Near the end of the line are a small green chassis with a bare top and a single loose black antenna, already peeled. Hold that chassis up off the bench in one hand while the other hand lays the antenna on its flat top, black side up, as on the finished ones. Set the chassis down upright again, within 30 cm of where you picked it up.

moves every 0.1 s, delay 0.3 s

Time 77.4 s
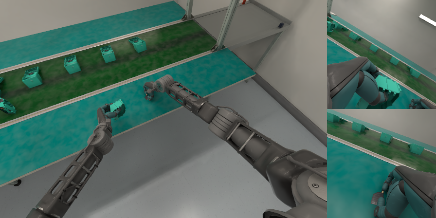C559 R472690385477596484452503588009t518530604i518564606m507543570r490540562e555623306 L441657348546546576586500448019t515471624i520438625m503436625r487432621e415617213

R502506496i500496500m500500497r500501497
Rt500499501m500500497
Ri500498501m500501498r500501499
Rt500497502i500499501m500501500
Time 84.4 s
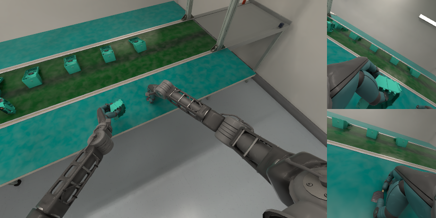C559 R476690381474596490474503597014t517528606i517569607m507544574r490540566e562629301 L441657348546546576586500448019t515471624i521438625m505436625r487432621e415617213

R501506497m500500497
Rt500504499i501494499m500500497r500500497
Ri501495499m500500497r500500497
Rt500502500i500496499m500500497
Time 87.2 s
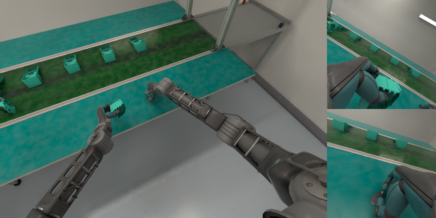C559 R476685381474596490474503597009t518530607i518564608m507544574r490540566e564629301 L441657348546546576586500448019t515471624i521438625m503436625r487432621e415617213

Rt500501500i501495500
Rt500502500i501495500
Rt500503500i501495500
Rt500503500
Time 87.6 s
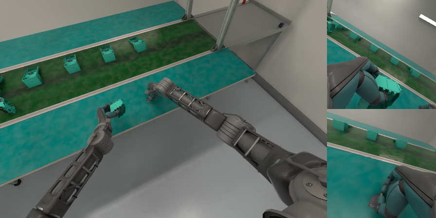C559 R476685381474596490474503597000t518535607i518557608m507544574r490540566e564629301 L441657348546546576586500448019t515471624i521438625m503436625r487432621e415617213

Rt500503500
Rt500504500
Rt500505499
Rt500501498i500498498r500500499
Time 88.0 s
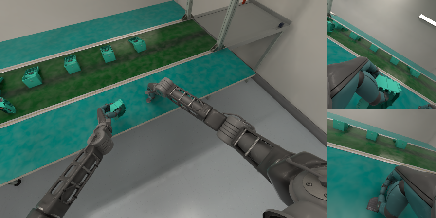C559 R476685381474596490474503597000t518537607i519552608m507544574r490540566e564629301 L441657348546546576586500448019t515471624i521438625m503436625r487432621e415617213

Rt500503497i500495497m500500497r500500497
hold
Ri501496498m500500497r500500497
Rm500500497r500500497
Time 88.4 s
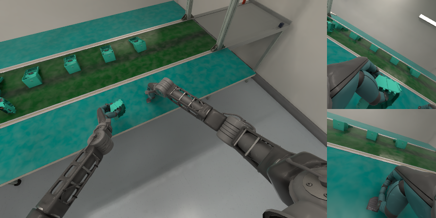C559 R476685381474596490474503597000t517540606i519552608m507544574r490540566e564629301 L441657348546546576586500448019t515471624i521438625m503436625r487432621e415617213

Rm500500497
R500498500m500500497r500500497
R500496500m500500497r500501498
R500495500r500501498 Lt500482495i500513495m501507497r500501500
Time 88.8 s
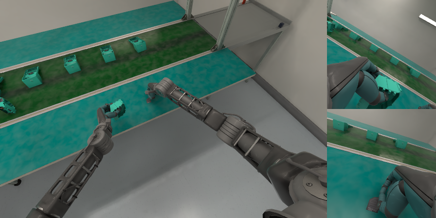C559 R476685381474596490474503597000t517540606i519551608m507544570r490541562e564629301 L441657348546546576586500448019t515471624i521438625m503436625r487432621e415617213

R500494500
R500493500
R500492500
R500491500
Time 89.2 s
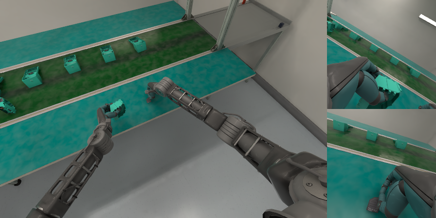C559 R476684381474596490474503597000t517540606i519551608m507544567r490541560e564628302 L441657348546546576586500448019t515471624i521438625m504436625r487432621e415617213

R500492500
hold
R500499500
hold
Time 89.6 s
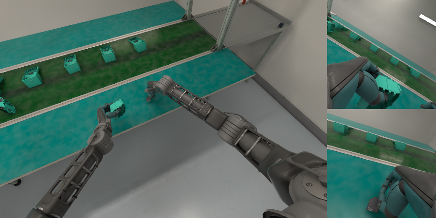C559 R476680381474596490474503597000t517540606i519551608m507544567r490542559e565628302 L441657348546546576586500448019t515471624i522438625m504436625r487432621e415617213

hold
R500497500
R500494500
R499488500
R498483499
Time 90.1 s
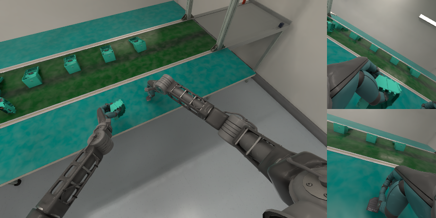C559 R476680381474596490474503597000t517540606i519551608m507544567r490542559e565628302 L441657348546546576586500448019t515471624i522438625m504436625r487432621e415617213

R497477497
R495473495500499500500
R491469492500496499500
R486467489500493499500
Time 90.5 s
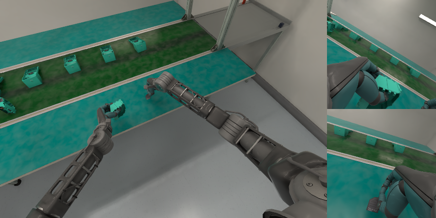C559 R476674380474596490474503597000t517540606i519551608m507544567r490542559e565627303 L441657348546546576586500448019t515471624i522438625m504436625r487432621e415617213

R481467486499491499500
R479468483499490499500
R477469482500489499500
R476471481500489499500
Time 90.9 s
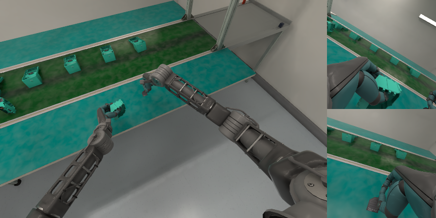C559 R472661377476596489468503595000t517540606i519551608m507544567r490542559e565625305 L441657348546546576586500448019t515471624i522438625m504436625r487432621e415617213

R474474479499489499500
R472479477499490499500
R471486476499492499500
R470493475500494499500 Lt502482495
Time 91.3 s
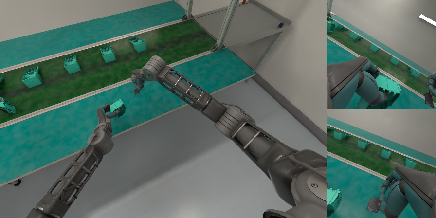C559 R461648368480597484452504588000t517540606i519551608m507544567r490542559e559621308 L441657348546546576586500448019t515471624i522438625m504436625r487432621e415617213

R472499477500495499500
R476502480500495500500e486498498
R481505484
R486506488500498500500
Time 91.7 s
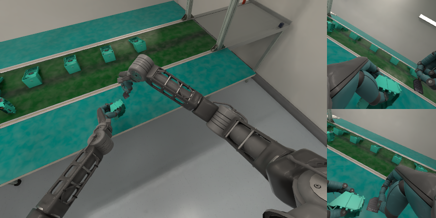C559 R450644359482597482445505583000t517540606i519551608m507544567r490542559e553620308 L441657348546546576586500448019t515472624i522438625m504436625r487432621e415617213

R490506492
R495505497
R499504500
R500502500
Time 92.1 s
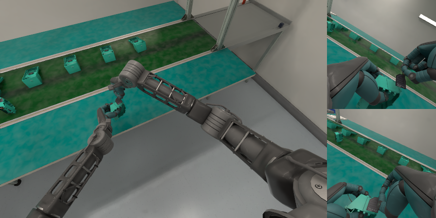C559 R443646352484597481441505580000t517540606i519551608m507544567r490542559e548620306 L441657348546546576586500448019t515472624i522438625m504436625r487432621e415617213

hold
hold
R501500498t500501499i500498498
R502500497t500497500i499504499m500500503r500499503
R503500496t500492501i498511500r500499506
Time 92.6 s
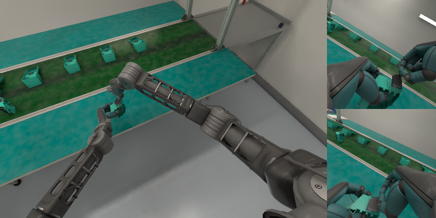C559 R442647352483597481441505581000t517540606i519551608m507544567r490542559e547620306 L441657348546546576586500448019t515472624i522438625m504436625r487432621e415617213

R503500496t500490502i498513500m500498505
R502500495m500499504r500500504
R502501495t500496500r500500502
R502501496m499501503
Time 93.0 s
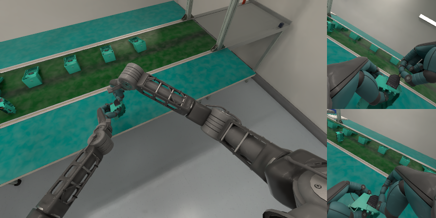C559 R443647351483597481441505581000t517537606i519555607m507544569r490541562e548621306 L441657348546546576586500448019t515472624i522438625m504436625r487432621e415617213

R502502497
R501503498
R500504499
R499505501
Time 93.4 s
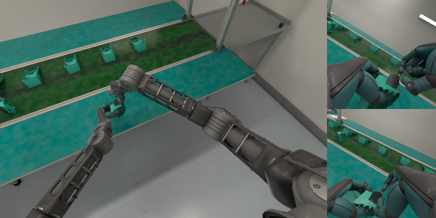C559 R444647349483597482441505581009t517530607i518565608m507543573r490540566e549622305 L441657348546546576586500448019t515472624i522438625m504436625r487432621e415617213

R499507502
R498507503
R498507502 Li498513496m500506498r501502499
R499506501
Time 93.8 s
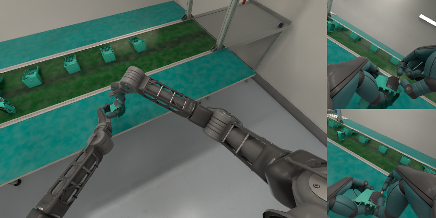C559 R444649349483597481441505581010t517530606i517565608m506543574r490540566e549623305 L441657348546546576586500448019t515472624i522438625m504436625r487432621e415617213

R500506501
hold
hold
hold
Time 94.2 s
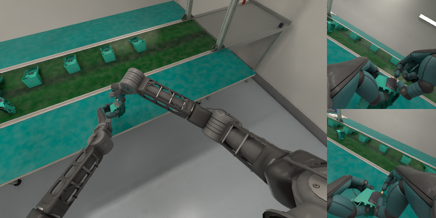C559 R443652350483597481441505580010t517530606i517565608m506543574r490540566e549623304 L441657348546546576586500448019t515471624i520438625m504436625r488432620e415617213

hold
R500498500
R500496499
R500493499500499500500
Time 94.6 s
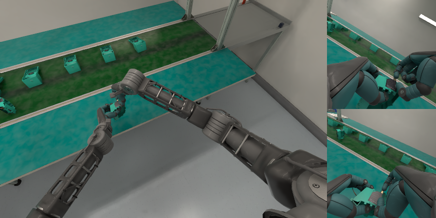C559 R443652350483597481441505580010t517530606i517565608m506543574r490540566e549623304 L441657348546546576586500448019t515471624i520438625m504436625r488432620e415617213

R501492499500498500500
R502491499500496500500
R502492498499494500500
R502493499499491500500
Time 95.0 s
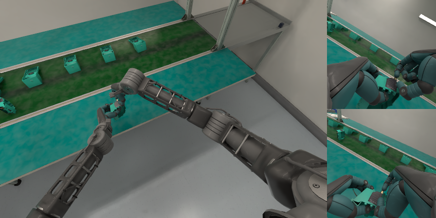C559 R443651349483597481441505580010t517530606i517565608m506543574r490540566e549623304 L441657348546546576586500448019t515471624i520438625m504436625r488432620e415617213

R502494499499489500500
R501495500500489501500
R501497501500490501500
Lt501482495i500513495r500501500
